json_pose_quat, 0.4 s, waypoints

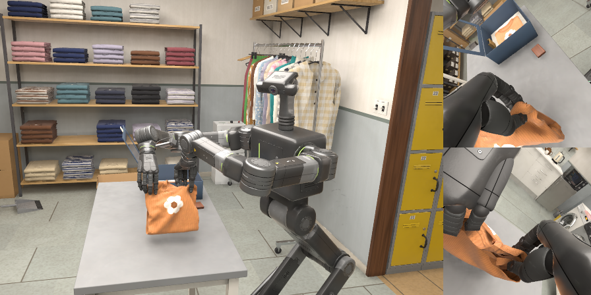R 525 -130 192, 3 10 -99, 28 95 11, 4, tips 15 36 125, 23 53 127, 4 55 126, -12 47 122, -28 49 109. L 392 -89 193, 3 12 -99, 21 97 12, 5, tips 16 -36 124, 23 -56 126, 4 -57 126, -13 -51 122, -27 -51 109. Base. Camera 982 1107 713, -50 -83 -26, -86 51 4
{"right": {"position": [0.525, -0.130, 0.192], "rotation": [0.005, 0.143, 0.988, 0.053], "gripper": 0.004, "thumb": [0.015, 0.036, 0.125], "index": [0.023, 0.053, 0.127], "middle": [0.004, 0.055, 0.126], "ring": [-0.012, 0.047, 0.122], "little": [-0.028, 0.049, 0.109]}, "left": {"position": [0.392, -0.089, 0.193], "rotation": [0.009, 0.105, 0.993, 0.059], "gripper": 0.005, "thumb": [0.016, -0.036, 0.124], "index": [0.023, -0.056, 0.126], "middle": [0.004, -0.057, 0.126], "ring": [-0.013, -0.051, 0.122], "little": [-0.027, -0.051, 0.109]}, "base": [0.000, 0.000, 0.000]}

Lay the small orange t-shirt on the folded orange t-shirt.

{"right": {"position": [0.525, -0.118, 0.232], "rotation": [0.006, 0.129, 0.991, 0.043], "gripper": 0.000, "thumb": [0.018, 0.067, 0.111], "index": [0.019, 0.034, 0.119], "middle": [0.004, 0.045, 0.121], "ring": [-0.012, 0.048, 0.121], "little": [-0.027, 0.050, 0.109]}, "left": {"position": [0.391, -0.083, 0.232], "rotation": [0.008, 0.090, 0.995, 0.044], "gripper": 0.000, "thumb": [0.018, -0.065, 0.112], "index": [0.020, -0.039, 0.119], "middle": [0.005, -0.046, 0.121], "ring": [-0.013, -0.049, 0.121], "little": [-0.027, -0.050, 0.109]}}
